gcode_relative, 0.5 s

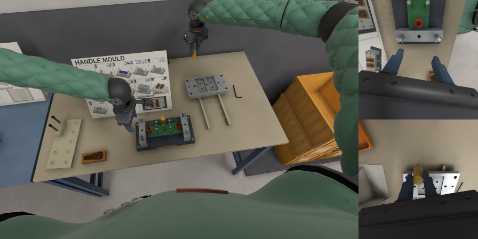R 887 -209 1026, 1 0 -100, 26 -97 0, 21. L 520 130 999, 1 0 -100, -97 23 -1, 62. Base. Head -9 60. Camera 134 -10 1655, 49 -8 -87, -15 -99 0

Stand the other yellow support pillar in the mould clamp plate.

T1 G91 G1 X-104.9 Y53.5 Z5.8 A-0.1 B-0.1 C14.0 S0.2
T2 G91 G1 X-41.9 Y115.2 Z-7.3 A0.0 B0.3 C8.1 S61.9
M100 (base) 0.1 -0.1 0.0
